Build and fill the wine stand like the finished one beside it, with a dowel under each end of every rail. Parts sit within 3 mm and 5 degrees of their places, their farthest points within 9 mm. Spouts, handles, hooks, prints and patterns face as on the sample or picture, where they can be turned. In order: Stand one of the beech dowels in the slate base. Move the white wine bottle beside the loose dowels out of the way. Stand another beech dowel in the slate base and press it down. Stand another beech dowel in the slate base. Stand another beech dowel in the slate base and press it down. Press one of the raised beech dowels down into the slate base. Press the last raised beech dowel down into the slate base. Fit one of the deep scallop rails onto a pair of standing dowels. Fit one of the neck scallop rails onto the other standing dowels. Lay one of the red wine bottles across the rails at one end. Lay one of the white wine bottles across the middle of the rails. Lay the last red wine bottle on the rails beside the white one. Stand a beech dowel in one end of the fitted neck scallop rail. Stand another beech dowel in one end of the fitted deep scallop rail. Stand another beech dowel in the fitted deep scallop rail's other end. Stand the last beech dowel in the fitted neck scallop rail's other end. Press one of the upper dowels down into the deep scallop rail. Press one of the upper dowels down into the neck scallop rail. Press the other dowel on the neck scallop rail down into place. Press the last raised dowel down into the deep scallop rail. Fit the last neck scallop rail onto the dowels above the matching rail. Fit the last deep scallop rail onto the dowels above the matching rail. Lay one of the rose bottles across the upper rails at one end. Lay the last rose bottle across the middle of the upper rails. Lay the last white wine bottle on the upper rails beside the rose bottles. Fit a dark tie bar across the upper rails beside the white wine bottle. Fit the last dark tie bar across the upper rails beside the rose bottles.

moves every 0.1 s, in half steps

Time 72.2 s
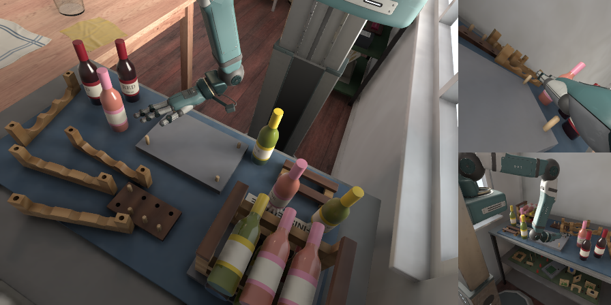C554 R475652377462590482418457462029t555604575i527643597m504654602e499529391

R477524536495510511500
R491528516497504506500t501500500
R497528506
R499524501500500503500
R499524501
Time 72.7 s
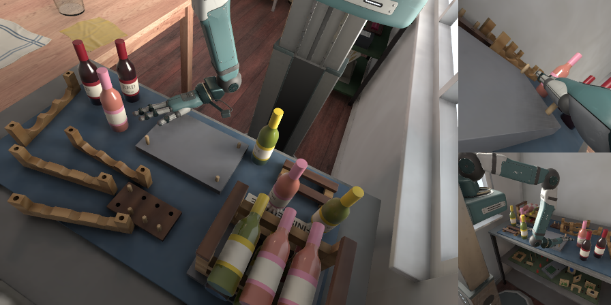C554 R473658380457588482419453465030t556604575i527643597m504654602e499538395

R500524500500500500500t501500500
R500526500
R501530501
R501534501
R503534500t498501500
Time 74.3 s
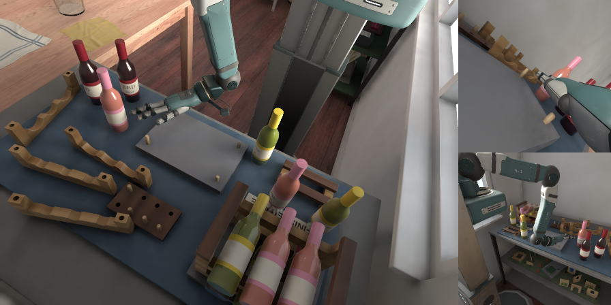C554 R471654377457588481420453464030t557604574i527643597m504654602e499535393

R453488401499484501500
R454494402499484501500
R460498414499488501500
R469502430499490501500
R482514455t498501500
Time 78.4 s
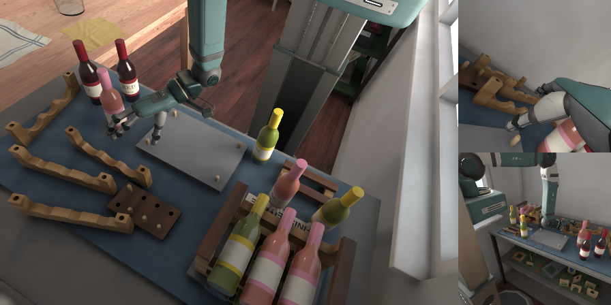C554 R459635351459587474426451454095t529500626i524608623m506611625e503515383

Rt488488497i500498501m500496500
R500498497503498500500t494504499i500493501m500491500
R501496493508496500500t497512500i500488501m500487500
R502494489517490499500t498513500i500486500m500488500
R505490483525484499500t499511500i500488500m500488500
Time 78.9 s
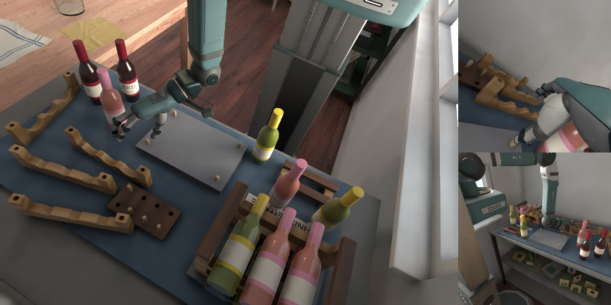C554 R459635350460589478427454449079t516502625i523594625m506596625e504513382

R506486476537478499500t499512500i500488500m500488500
R509484470545470499500t500514500i500487500m500488500
R510484466551464498500t500506500i500488500m500488500
R512482464552460497500t500503500i500495500m500495500
R511482461549458497500t500502500i500497500m500495500
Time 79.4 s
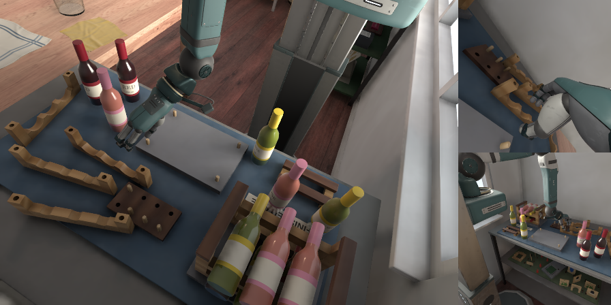C554 R462631344463593504446482418049t515514625i523577625m506579625e509500379

R512482464549456497500m500497500
R513484466548454496500t500499500m500499500
R512484464545452496500t500504500i500496500m500497500
R513484463542450496500t500501500i501500500m500499500
R513486466542448496500t500507499i500497500m500496499
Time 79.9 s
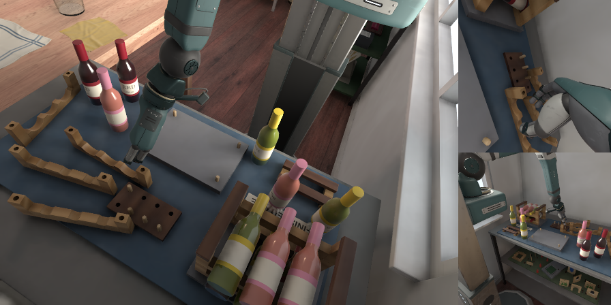C554 R464627336458587526484521403043t515518625i524574625m506576625e514493375

R513486468541448494500t500501500i500501500m501500500
R513488471539448493500i500501500
R512492473536446490500t500498500m500501500
R511500477538446489500
R509506481535446486500
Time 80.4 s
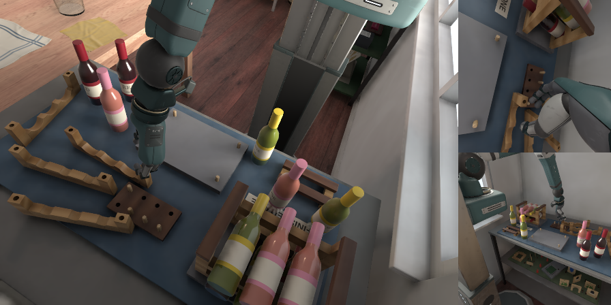C554 R467624329450580533530552420042t515518624i524576625m506575625e518495370

R507514487532446486500
R505520491531446485500
R503524494525452485500
R501522499519462485500
R500518500514472488500
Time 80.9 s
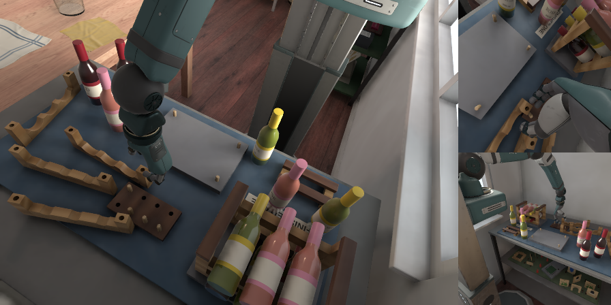C554 R468629327446579529566561455042t515518624i524576625m506575625e518507367

R500512500510482493500
hold
R501502501500498500500
hold
R499500501500500500500
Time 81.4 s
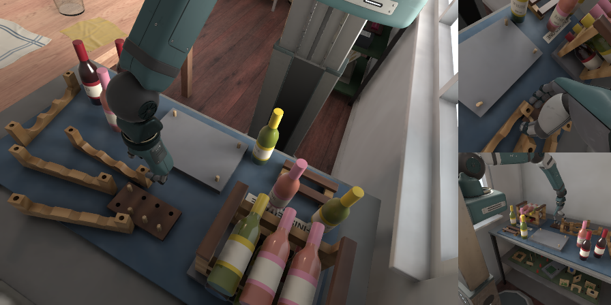C554 R468630327446580527571560463042t515518624i524576625m506575625e517510366

hold
hold
R500512497
R500524497
R500540497
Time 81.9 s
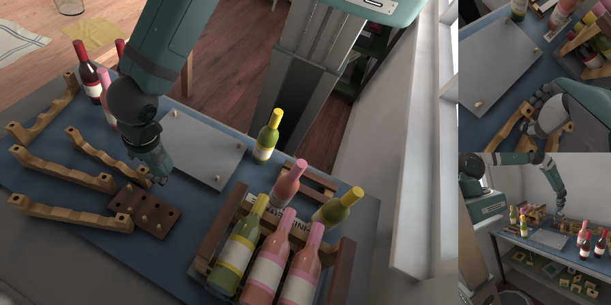C554 R468633326447580528571560463042t515518624i524576625m506575625e517513366

R500546500
R500542500
R500530500
R500516500
hold
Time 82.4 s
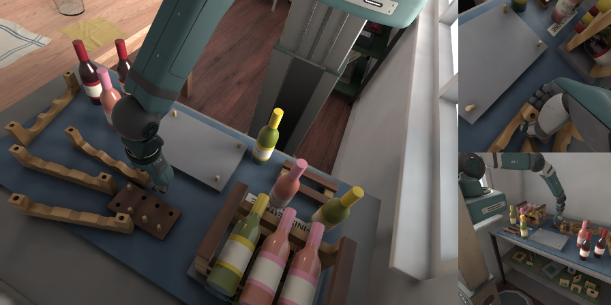C554 R468642326447580528571560463042t515518624i524576625m506575625e517521366

hold
hold
Rt500505500i500495500m500496500
hold
Rt500505500i500495500m500496500
Rt500499500i500495500m500496500
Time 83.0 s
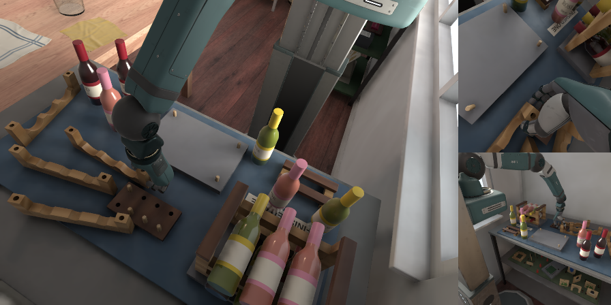C554 R468642326447580528571560463036t515520624i524571626m506571625e517521366

Ri500501500m500499500
Rt500503500i500499500
Rm500501500
hold
Ri500498500m500499500
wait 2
R500494500
R500486500
R500476500
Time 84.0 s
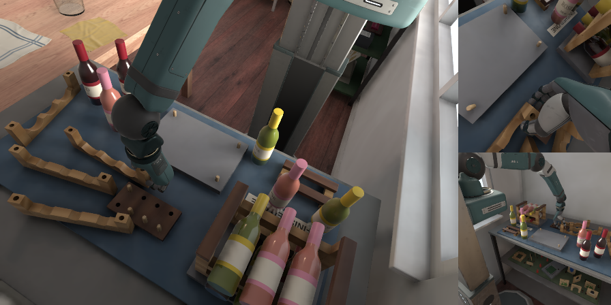C554 R468640326447580528571560463036t515520625i524571626m506571625e517520366

R500470500500502500500
R506460500500504500500
R514456500500504500500
R531454502500504500500
R550458505
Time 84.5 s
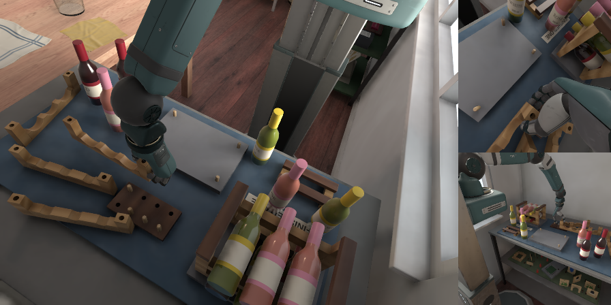C554 R471631327447580529570560462036t515521625i524571626m506571625e518509365

R568462506
R581466507
R592470507
R596476508500498500500
R594482508500496500500
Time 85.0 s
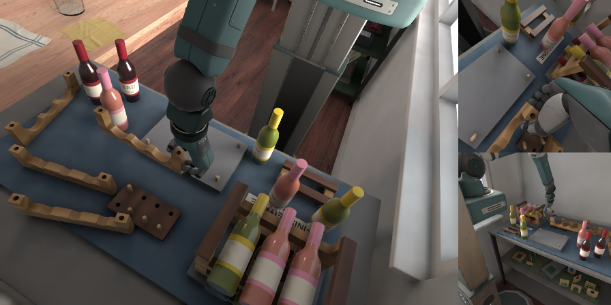C554 R492623328447580528570560462036t515521625i524571626m506571625e528492363

R587484507501496499500
R577488506501496499500
R568494506500496500500
R554504507
R540512504
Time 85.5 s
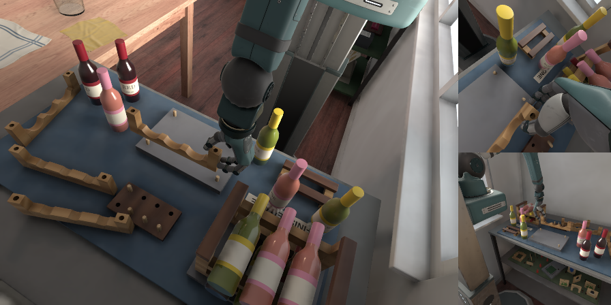C554 R510621330446580526571560464036t515521625i524571626m506571625e537484361

R523520502
R508522500501502499500
R500518500
R500514500
R500510500
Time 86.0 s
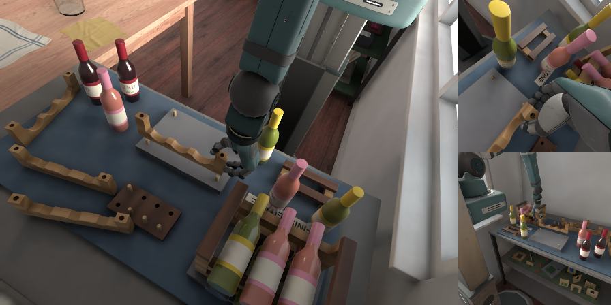C554 R513625330447580528571560464036t515521625i524571626m506571625e538487358

R500508500
R500510500
R500510500
R500510500
R500508500
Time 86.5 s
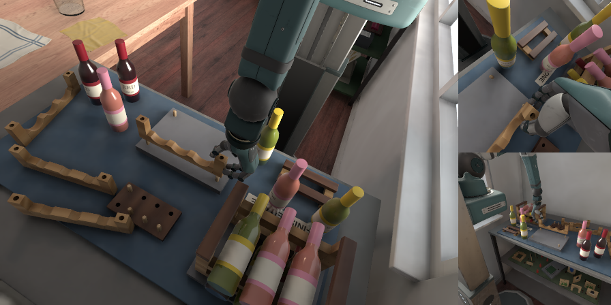C554 R513628330446580528571560464036t515521625i524571626m506571625e538490358

hold
hold
hold
R500502500500502500500
R499506499
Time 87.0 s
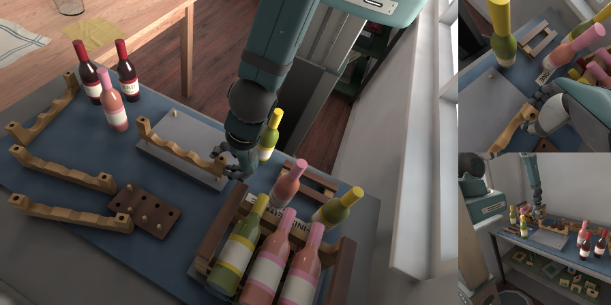C554 R513629330447580528571560463036t515521625i524571626m506571625e538490357

R499508499
R497508500499502501500
R499506501
R501506501
R500504500
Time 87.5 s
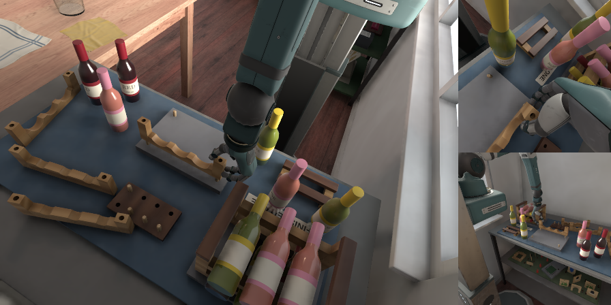C554 R513630330447580528570560462036t515521625i524571626m506571625e537492357

R500506500
R500506500
R500510500
R500510500
R500510500
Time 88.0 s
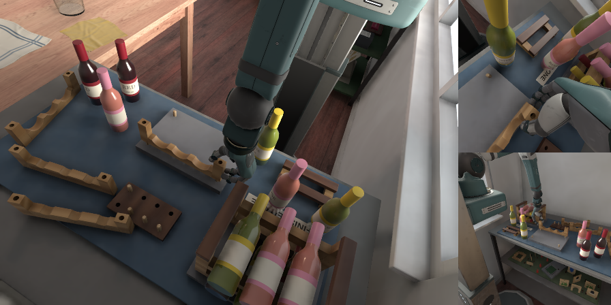C554 R513632330447580528570560462035t515521625i524571626m506571625e537493357

R500508500
hold
hold
Rt501505499
Rt501503499m501500500
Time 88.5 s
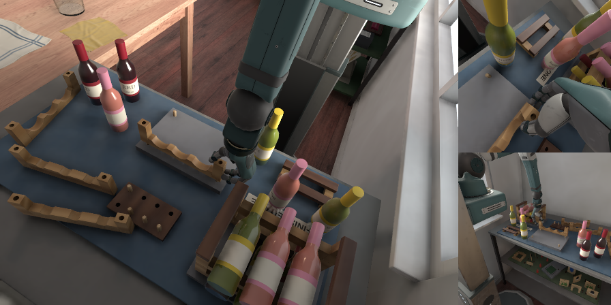C554 R513633330447580528570560462036t515520625i524570626m506571625e537494356

Rt500501500i499500500m500499500
R500500500t500498500i500501500m500501500
R499498501t500496500i500503500m499503500
Rt500496500i500504500m500505500
R500498500
Rt500499500i500504500m500502500
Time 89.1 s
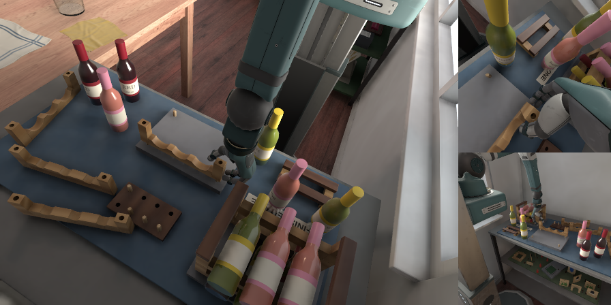C554 R513633330447580528570560462045t515515625i524574626m506576625e537494356

Rt500501500i500502500
Rt500502500
R500498500
R500486500
R500470500
R499448501500502500500
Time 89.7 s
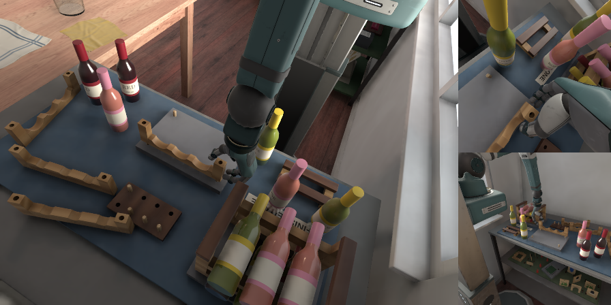C554 R513630330447580528570560462044t515517625i524576626m506576625e537491357

R499434501500506500500t500507500i500493500m500494500
R493442502494524503500t500513500i500487500m500488500
R484462502486546506500i500487500m500488500
R473482508482560508500t500505499i500496499m500498499
R464496510480562506500t501517495i499491497m500492497
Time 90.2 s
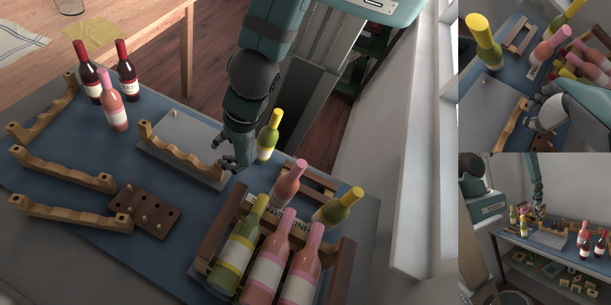C554 R511618331453581535555558440020t515529624i524564626m506565625e537481363

R458506513480562503500t500504499i499496499m500497499
R457510514480562503500t501515495i499490497m500491497
R455512516479562502500t503522490i498487496m499488495
R454514517477562501500t500500501i500501500m500500501
R452514519477562501500t500504499i500499500m500498500
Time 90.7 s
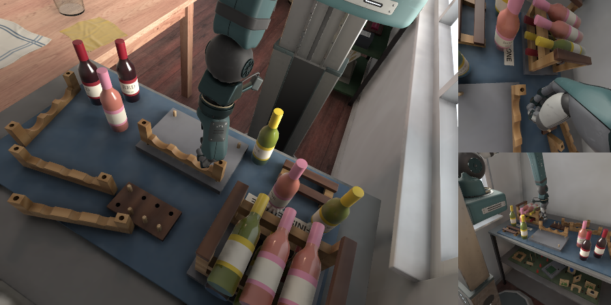C554 R500621335473587541511545411000t516546619i523555623m506554621e530481367

R451516520475562501500t499485505i501508502m501508504
R452516519475562501500i501506502
R454516520473560499500
R457518520473558499500
R460522520472558498500
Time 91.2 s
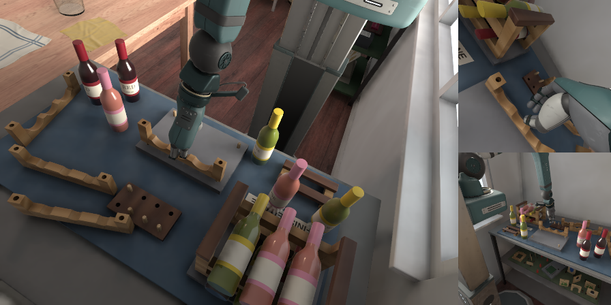C554 R490626339493595529461525411015t515532624i524562625m507562625e521485372

R465526517469556498500
R474532514469552498500
R485534510473542497500
R493536507479532496500
R499538504487518499500
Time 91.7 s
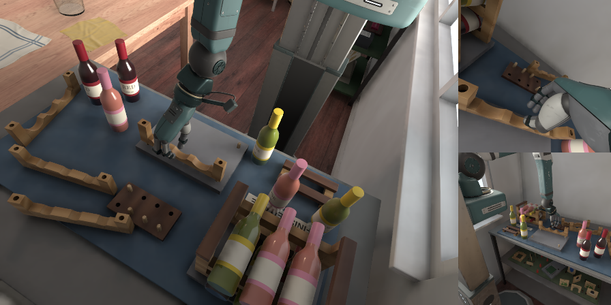C554 R484634341504600506428507431016t515531624i524562625m507562625e515493374

R499540501
R499536501
R499530501500500500500
R500526500
R500522500
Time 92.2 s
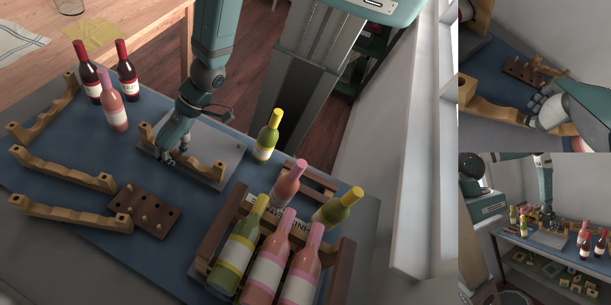C554 R484642341504600504426506433016t515531624i524562625m507562625e513502372

R501514501
R500506500
hold
hold
R500490500
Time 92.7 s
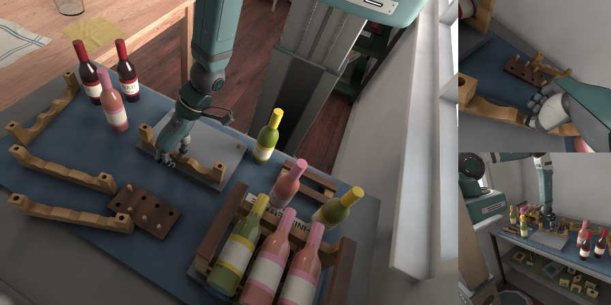C554 R484644341504600504426506433016t515531624i524562625m507562625e513503372

R501474501t500501500
R500450500
R500430500
R500412500
R500400500
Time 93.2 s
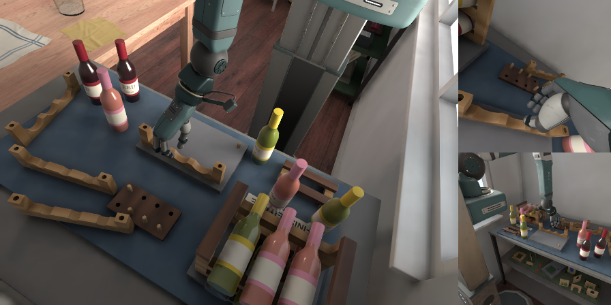C554 R484630341504600504426505433015t515532624i524562625m507562625e516490375

R500394500
R500396500
R500408500
R500424500
R500444500
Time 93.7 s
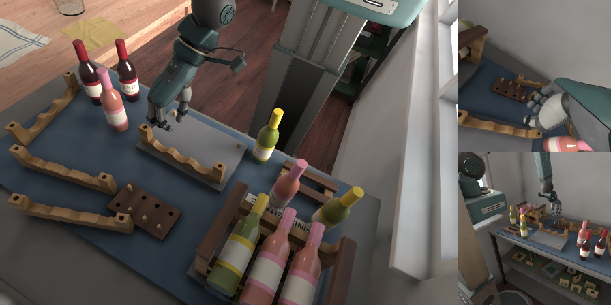C554 R484606341504600504426505433015t515532624i524562625m507562625e524469382

R500464500
R501482499
hold
R500500500
hold
hold
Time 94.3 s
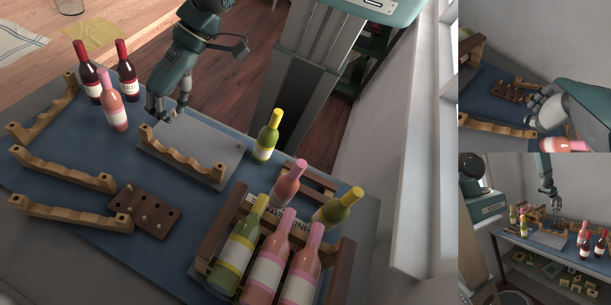C554 R484601341504600504426505433015t515532624i524562625m507562625e527465384

R500508500e500508500
R500520500e500520500
R500532500e500534500
R500542500e499542499
R500554500e494552495
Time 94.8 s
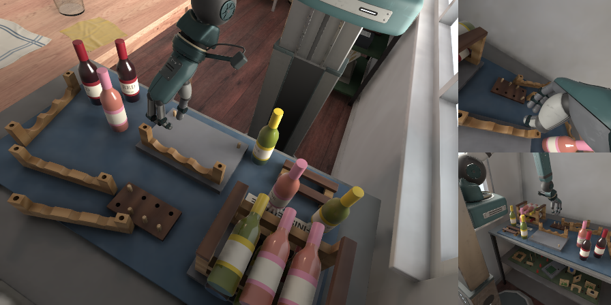C554 R484607341504600504426506433015t515532624i524562625m507562625e526471384

R500552500e496550496
R499544499e499544499
R500536500e501538501
R500538500e500540500
R500540500e501540501
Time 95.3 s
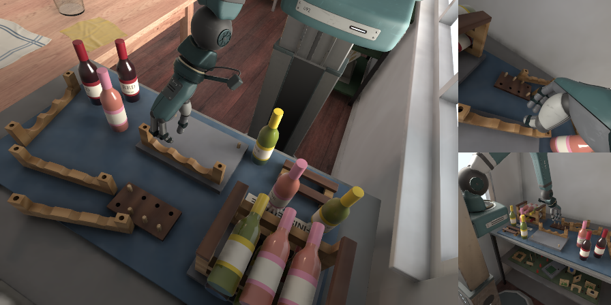C554 R484619341504600504426506433015t515532624i524562625m507562625e526483383

R500544500e500544500
R500540500e501542501
R500542500e500542500
R500540500e500542500
R500540500e500542500
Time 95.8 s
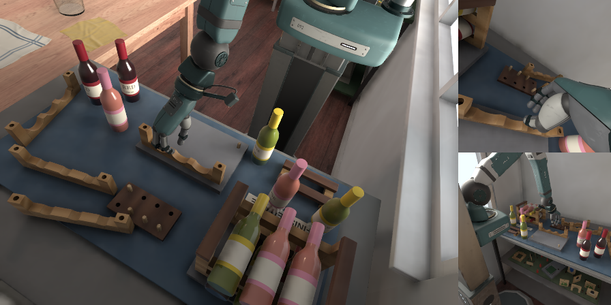C554 R484630341504600504426506433015t515532624i524562625m507562625e526494383

R500542500e500542500
R500540500e501542501
R500534500e504536504
R500520500e506524505
hold
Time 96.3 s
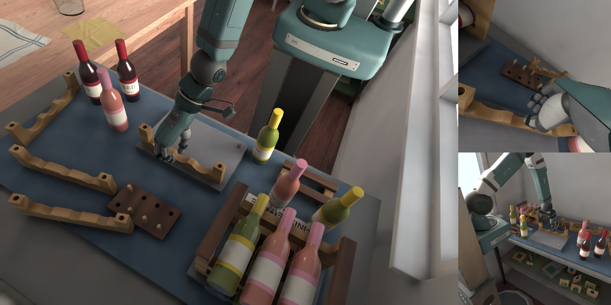C554 R484638341504600504426505433015t515532624i524562625m507562625e527503384

hold
hold
hold
hold
R497500494504494501500t500490500i500510500m500510500
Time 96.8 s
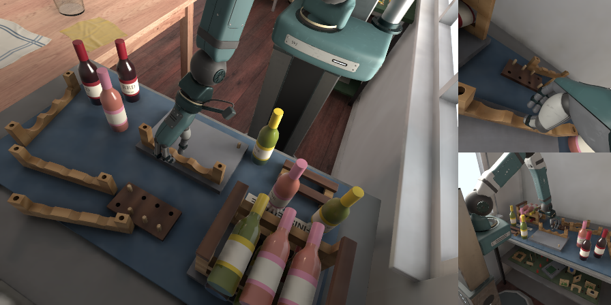C554 R484638341504600504426506433016t515532624i524562625m507562625e527503384

R494498486509484503500t500488500i500512500m500512500
R492496476516474504500t500489500
R489492468520464505500i500505500
R485490458526454508500
R481490452529446508500
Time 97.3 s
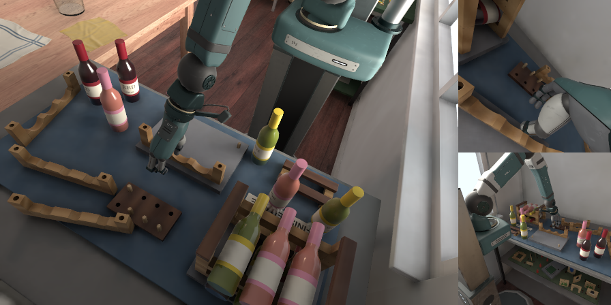C554 R481637334495598521449516416040t515519624i524574625m507574625e528505382

R481490450529444508500
R481490450529442508500
R483490451527440506500
R483490451527440506500
R481490452526440505500
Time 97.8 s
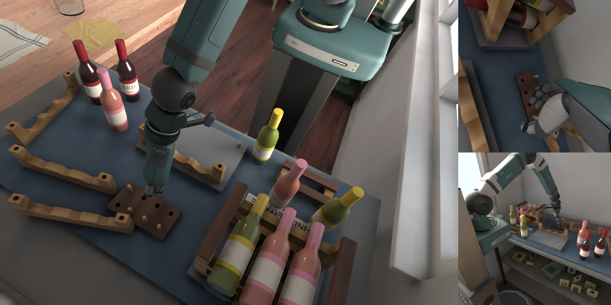C554 R475634322474589537495537407040t515519624i524574625m507574625e528511376

R481490452524440503500
R481488452524438503500
R483488454523438502500
R482490455523438499500
R480490454523438499500
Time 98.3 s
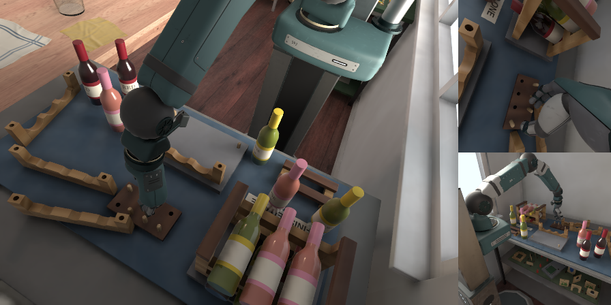C554 R470631310453581535541555428040t515519624i524574625m507574625e526521369

R479490455520438499500
R479490455518438498500
R480492460517438497500
R480496462517438494500
R483500471514446494500
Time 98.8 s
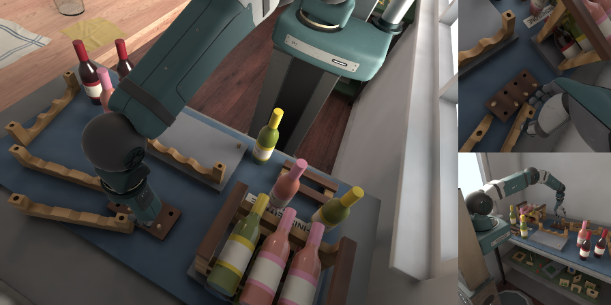C554 R464629299441579517573561470040t515519624i524574625m507574625e524538362

R487506479511456494500
R491510489507468496500
R496512496504478498500
R499508499501488499500
hold
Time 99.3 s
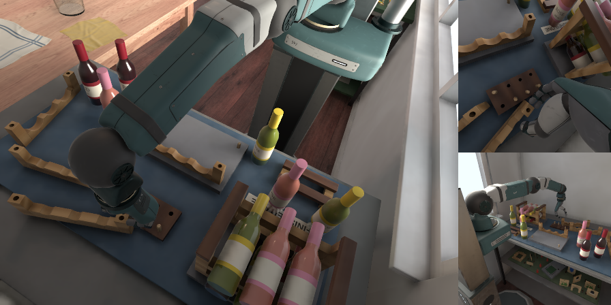C554 R463631297440580508579560489040t515519624i524574625m507574625e523552360

R500500500
hold
R500502500
R500512500
R500524500
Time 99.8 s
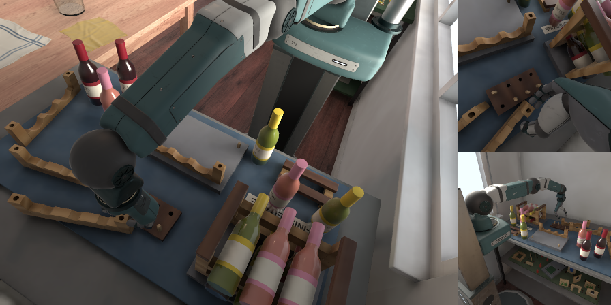C554 R463632297440580508579560489040t515519624i524574625m507574625e523553360

R500538500
R500544500
R500540500
R499530499
R500516500
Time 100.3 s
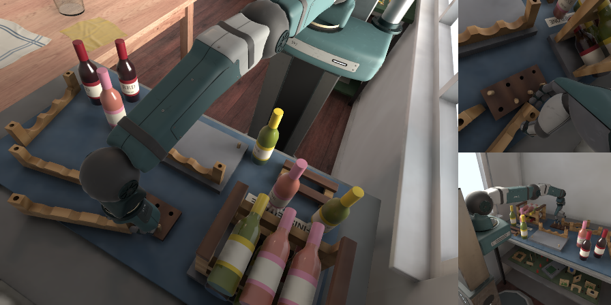C554 R463642296441580508579560489040t515519624i524574625m507574625e523562360

hold
hold
Rt500505500i500495500m500495500
hold
Rt500505500i500495500
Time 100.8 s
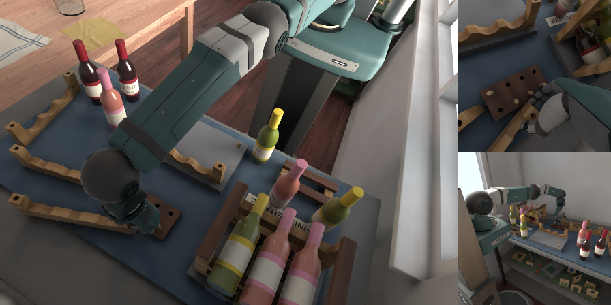C554 R463642296440580508579560489035t515521625i524571626m507571626e523562360

Rt500502500i500499500m500499500
Rt500504499m500499499
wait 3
R500494500
R499484499
R499474499
R500466500
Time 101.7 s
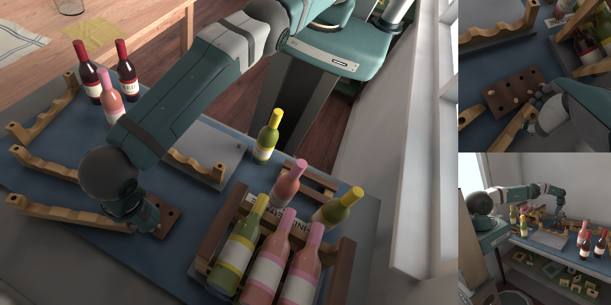C554 R463639296440580508579560489036t515521624i524572626m507572625e523560360

R500454500
R500444500
R499432504500504500500
R496422507500506500500
R491412513500514500500
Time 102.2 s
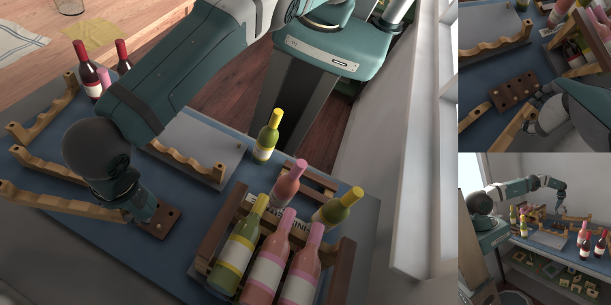C554 R462624297441580509579560488036t515522624i524572626m507572625e524547361

R487408520500522500500
R481416529500532500500
R478428535500538500500
R476444538500540500500
R473456538500540500500
